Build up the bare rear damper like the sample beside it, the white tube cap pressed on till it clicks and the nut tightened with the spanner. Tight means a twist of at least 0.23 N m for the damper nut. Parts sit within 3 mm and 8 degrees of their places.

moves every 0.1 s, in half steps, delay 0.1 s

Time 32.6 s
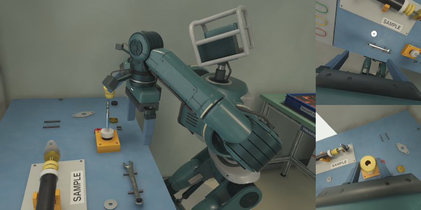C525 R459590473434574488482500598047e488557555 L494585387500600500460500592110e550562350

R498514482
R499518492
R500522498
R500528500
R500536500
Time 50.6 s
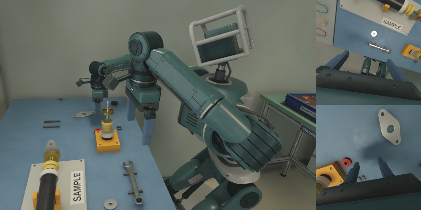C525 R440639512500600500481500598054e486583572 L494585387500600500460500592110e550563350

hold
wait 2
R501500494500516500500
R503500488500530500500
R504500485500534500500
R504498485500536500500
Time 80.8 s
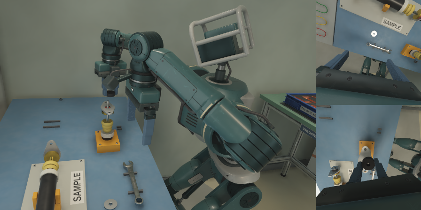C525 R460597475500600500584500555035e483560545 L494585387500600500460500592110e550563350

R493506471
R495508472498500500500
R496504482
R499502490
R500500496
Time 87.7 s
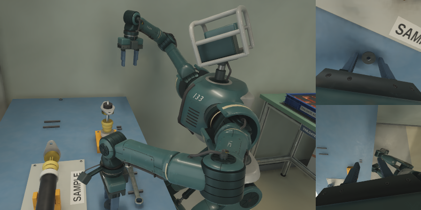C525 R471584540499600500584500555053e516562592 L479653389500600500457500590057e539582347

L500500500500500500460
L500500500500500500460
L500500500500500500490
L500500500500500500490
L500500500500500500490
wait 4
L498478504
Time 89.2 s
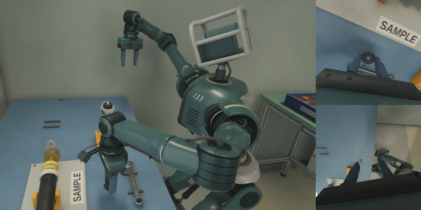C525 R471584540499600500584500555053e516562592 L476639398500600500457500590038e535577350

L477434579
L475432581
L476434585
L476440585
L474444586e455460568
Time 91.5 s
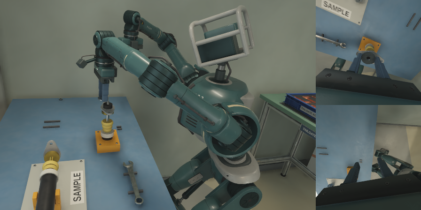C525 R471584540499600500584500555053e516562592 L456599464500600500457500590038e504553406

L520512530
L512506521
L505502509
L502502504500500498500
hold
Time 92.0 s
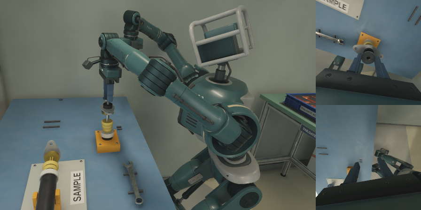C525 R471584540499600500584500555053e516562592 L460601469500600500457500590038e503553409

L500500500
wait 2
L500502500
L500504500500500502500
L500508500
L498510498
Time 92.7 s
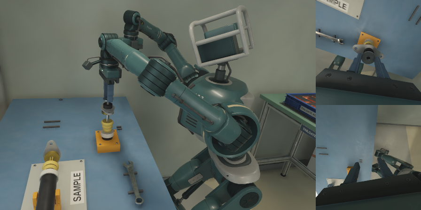C525 R471584540499600500584500555053e516562592 L460601469501600500457501590038e503553409

L498510498
L500510500
L500510500
L500510500
L500510500
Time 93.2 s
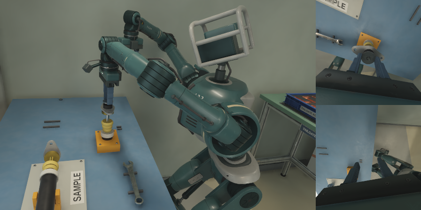C525 R471584540499600500584500555053e516562592 L460604469500600500457501590038e503554408

L500510500
L500508500
hold
hold
hold
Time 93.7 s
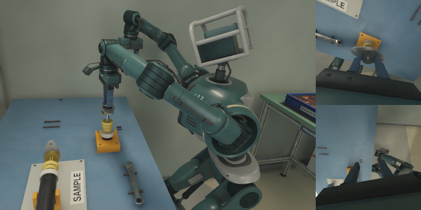C525 R471584540499600500584500555053e516562592 L460606469500600500457500590038e502555408

hold
hold
L502500500
hold
hold
L500500500500500500519
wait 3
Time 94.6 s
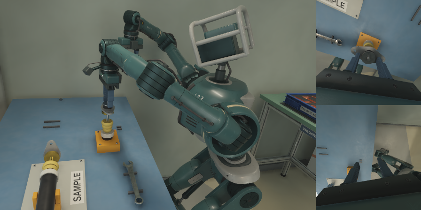C525 R471584540499600500584500555053e516562592 L460606469500600500457500590053e502555408

hold
hold
L502478500
L503458494
L514456468e521476475
L525466441
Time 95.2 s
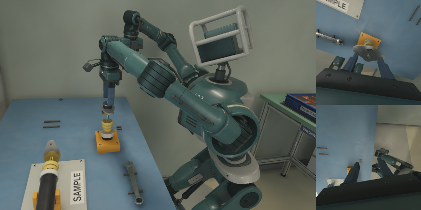C525 R471584540499600500584500555053e516562592 L460602469500600500457500590057e503553408

L533474420
L536482411
L538486407
L539486405e551498416
L540484407e553502421
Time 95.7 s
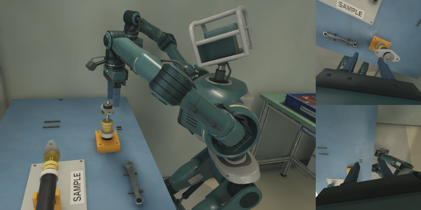C525 R471584540500600500584500555053e516562592 L469595448500600500457500590057e512551388

L540484407e554508425
L540486407e556514429
L540486407e557518435
L540486407e559522439
L538484407e560524443
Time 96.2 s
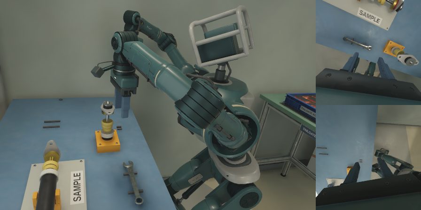C525 R471584540500600500584500555053e516562592 L480591422500600500457500590057e527553367

L538484407e558528447
L538486407500500500500e557530453
L538486411e562524461
L535488418e559516471
L529490434e544514479
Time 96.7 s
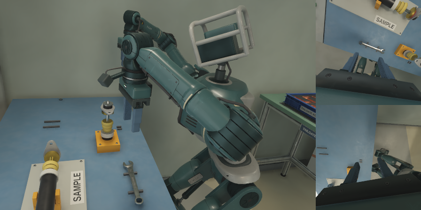C525 R471584540499600500584500555053e516562592 L490587397499600501457499590057e544560353

L519492456
L508496479
hold
L500500500
hold
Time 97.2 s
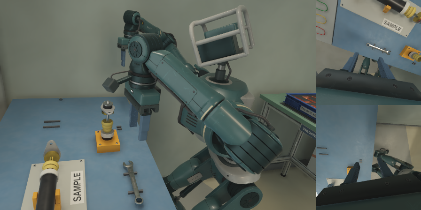C525 R471584540499600500584500555053e516562592 L494586387500600501457499590057e550563350

B500500501
B504496510
B511489527
B519482544
B524477556
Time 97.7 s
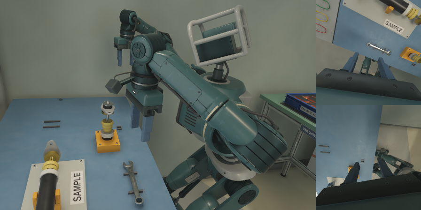C525 R465584537499600500581501559053e510562592 L496586385500600500452500588057e552563351

B527474562
B527475561
B522479552
B516485538
B508492520
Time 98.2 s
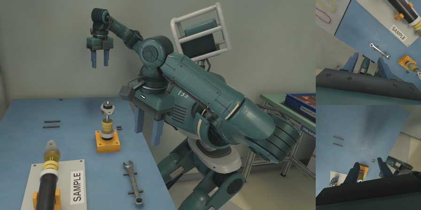C525 R438584523500600500566500575053e471562586 L501586381500600500435500576057e564563359

hold
hold
hold
hold
hold
hold
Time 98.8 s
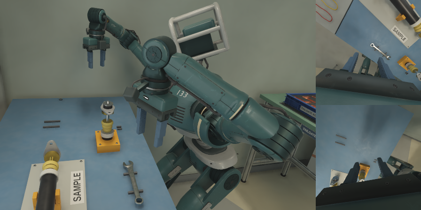C525 R436584521499600500565500576053e465562584 L502586381500600500433500574057e566563361

R485514510500500500483
R470528522
R454544534
R442554541500498500500
R437558545
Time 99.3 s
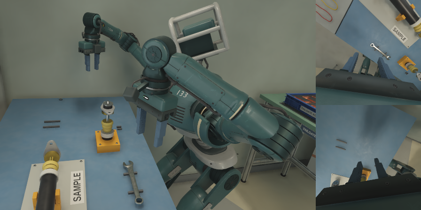C525 R429591527500600500565500576036e464566586 L502586381500600500433500574057e566563361

R435560548500498500500
R435562548
R435560548e501522510
R433560548e501514506
R435558546500498502500
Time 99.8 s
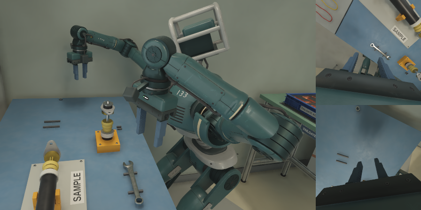C525 R411608540500600500564500577036e464575590 L502586381500600500433500574057e566563361

R435560546
R433562548
R433560548
R433558546
R433560546500498500500
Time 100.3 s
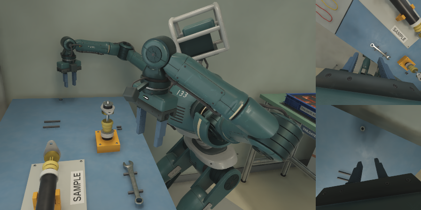C525 R394625554500600500563500577036e461579588 L502586381500600500433500574057e566563361

R435560546
R440552541
R450542534
R466528520
R481514510
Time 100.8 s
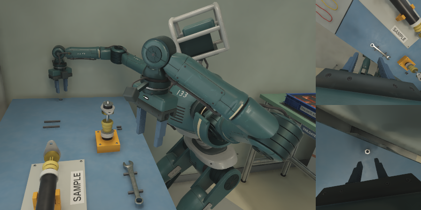C525 R379639565501600500562499578036e453582580 L502586381500600500433500574057e566563361

R490504503
R496502500500500502500
hold
hold
hold
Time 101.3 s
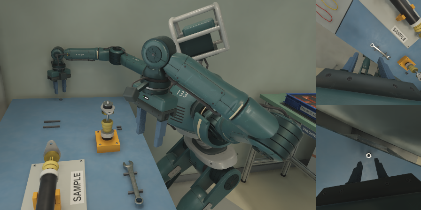C525 R377640566500600500562500578036e452583578 L502586381500600500433500574057e566563361

R498518504500502500500
R495536507498504500500
R495542507498504500500
R496540504500504500500
R498530502
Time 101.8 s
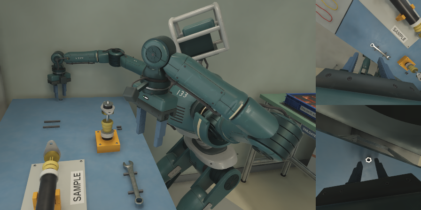C525 R376647567500600500564500577036e451586578 L502586381500600500433500574057e566563361

R500520500
R500510498
R500504500
hold
R500500500500500500464
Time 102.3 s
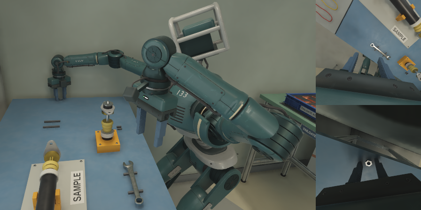C525 R376651568500600500565500576036e451588577 L502586381500600500433500574057e566563361

hold
hold
hold
hold
hold
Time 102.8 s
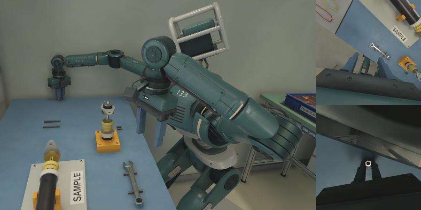C525 R376652568500600500565500576016e451588577 L502586381500600500433500574057e566563361

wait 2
R504480496
R511460489500498500500e509478509
R529452469500492500500e519474522
R546456448500484500500e526478531
R557460435500480500500e528484533
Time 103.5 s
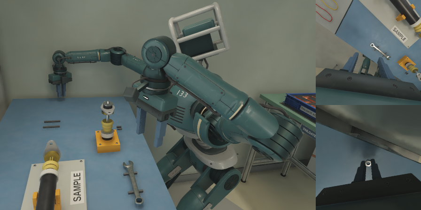C525 R380643563500600500562500579016e453584580 L502586381500600500433500574057e566563361

R562464428500480500500e523486526
R566466426500480498500
R566466426500480498500
R566464424500480498500
R566464426500480498500
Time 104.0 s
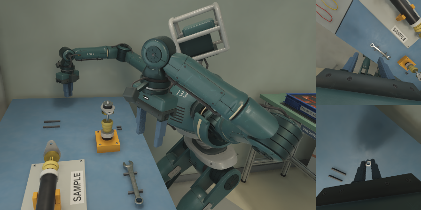C525 R397633543499600500546500589016e459581586 L502586381500600500433500574057e566563361

R564464426498480498500
R564466424500480498500
R564466424500480498500e492472481
R566464424500480500500e491468477
R566464426500480500500e489472473
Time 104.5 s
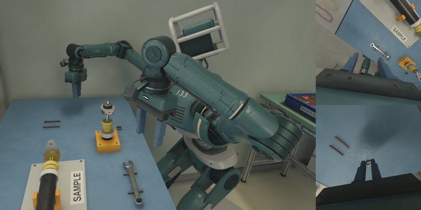C525 R414624522499600500528500596016e458576584 L502586381500600500433500574057e566563361

R564466426500480498500e488470469
R562466426500482498500
R564464426500482500500
R564464426500480500500
R562464426500480500500e490460447
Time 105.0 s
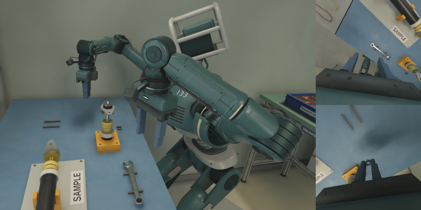C525 R431614502499600500510500599016e455567575 L502586381500600500433500574057e566563361

R562466426498480498500e494458444
R562464426498480498500
R562466428500480500500
R562466428500480500500
R555468435500484500500
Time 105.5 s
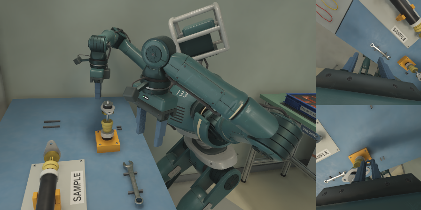C525 R448604481499600500491500600016e452557559 L502586381500600500433500574057e566563361

R544474447500486500500e506470447
R530482464500490500500
R518490478
R507496491498498498500
R502500498
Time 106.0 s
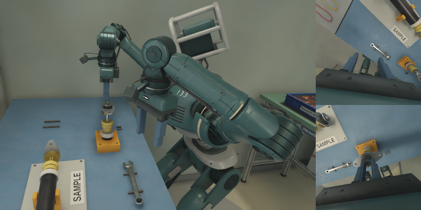C525 R457599470499600500482500598016e453550546 L502586381500600500433500574057e566563361

hold
R500500500
hold
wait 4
R508500497502500502500
R513502494
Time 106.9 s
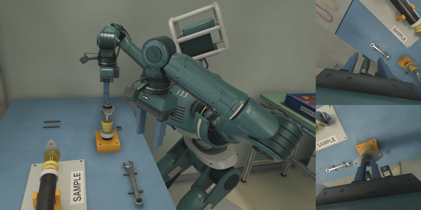C525 R458599470500600500481500598016e453551546 L502586381500600500433500574057e566563361

R511502495
hold
hold
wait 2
R500504500
R500506500498500498500
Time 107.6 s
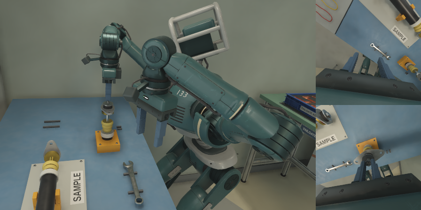C525 R459599469499600500481500598016e453550544 L502586381500600500433500574057e566563361

R500508500
R500506502
R500506500
R500506500
hold
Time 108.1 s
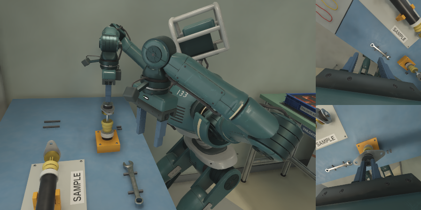C525 R459601469500600499481501598016e453551545 L502586381500600500433500574057e566563361

R500504500
R500506500
R500500500
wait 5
R500500500500548500509
R500500500500596500500e520474502
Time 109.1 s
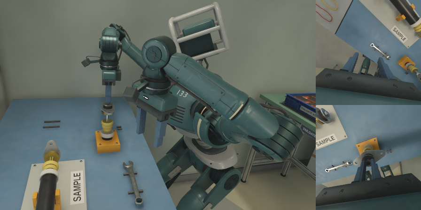C525 R459602469500600499485501599016e452551545 L502586381500600500433500574057e566563361

R500500500500616500500
R500502500500616500500e527466503
R500502502500614500500
R500502502500616500500e532466500
R500502502500616500500
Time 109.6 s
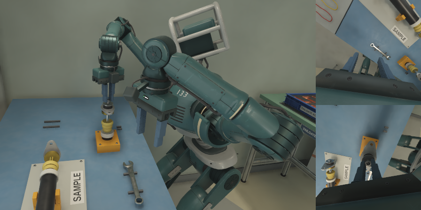C525 R459602469500600499580501561017e458543545 L502586381500600500433500574057e566563361

R500502502500618500500
R502502502500616500500
R502502502500614500500e524478495
R502502502500616500500e512490497
R502502502500616498500e502500500
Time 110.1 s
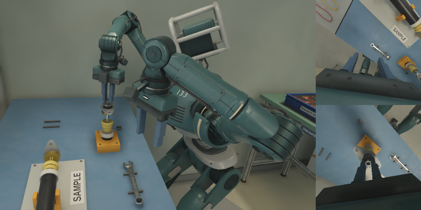C525 R459602469499600499590500457017e467536544 L502586381500600500433500574057e566563361

R502502502500616498500e498502500
R502504502500616498500e502498498
R502504502500614498500e500498498
R502504502500610500500e494504501
R502504502500584500500
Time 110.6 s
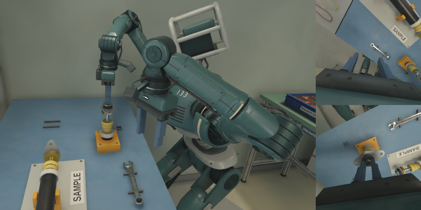C525 R459602469499600499504499400017e467535544 L502586381500600500433500574057e566563361

R502504502500554498500e500500498
R502504502502540498500e492508499
R502504502502536498500
R502504500500536498500
R502504500500544500500e502498500
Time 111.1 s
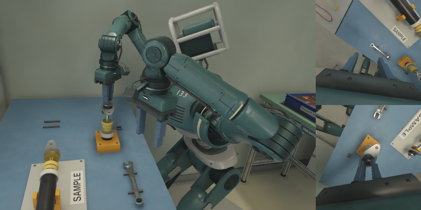C525 R459602469500600500456499410017e467535544 L502586381500600500433500574057e566563361

R502504500500570500500e500500500
R502504500500590498500
R502504500500564498500
R502504500500524500500
hold
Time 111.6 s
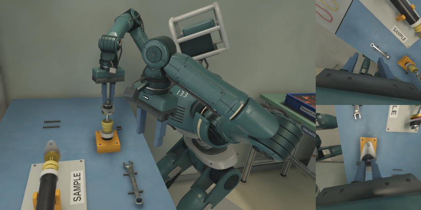C525 R459602469499600499415499448017e470533544 L502586381500600500433500574057e566563361

hold
R500500500500500500500
hold
hold
hold
R502502500502448500515
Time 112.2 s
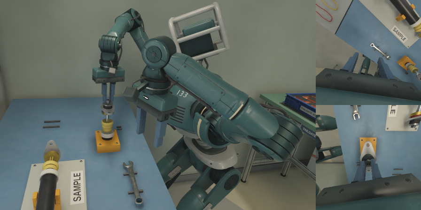C525 R459602469499600499414499449017e470533544 L502586381500600500433500574057e566563361

R502504500502400500508
R502504500500382498500
R502504500500380500500e462536506
R502504500500380500500
R502504500502378500500
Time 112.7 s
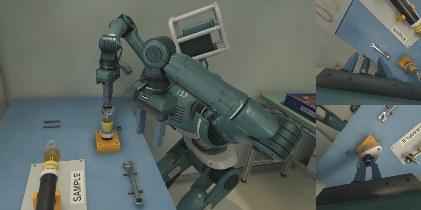C525 R459602469499600499487499401019e462540545 L502586381500600500433500574057e566563361

R500502500500382500500e470532499
R500500500500384500500
R500500500500382500500
R500500500500382500500e477530497
R500500500500384500500
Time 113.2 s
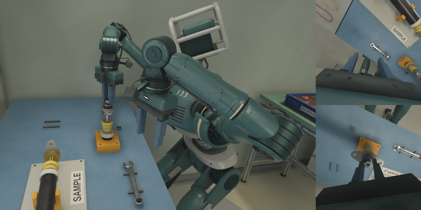C525 R460602469500600499583500445025e454549545 L502586381500600500433500574057e566563361

R500500500502382500500
R500500500502382500500e481528492
R500500500500384500500
R500500500500384500500
R500500500500382500500e485526492
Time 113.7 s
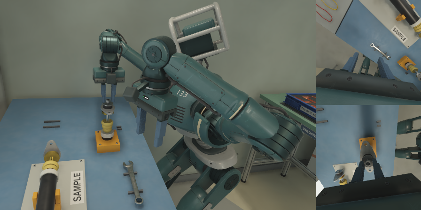C525 R460602469500600500587500549025e448557544 L502586381500600500433500574057e566563361

R500500500500384500500
R500500500502382502500
R500500500502382502500e489526489
R500500500502382500500e496510496
R500500500502382500500e498504498
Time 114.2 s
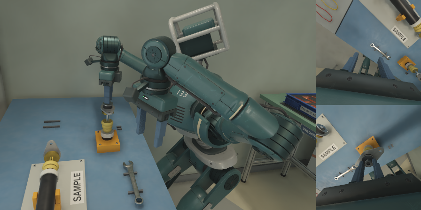C525 R460602469499600500496500600025e444565541 L502586381500600500433500574057e566563361

R500500500500382500500e500500500
R500502500502382500500e500500500
R500500500502398500491
R500500500500480500500
R500500500500568500500e509482507
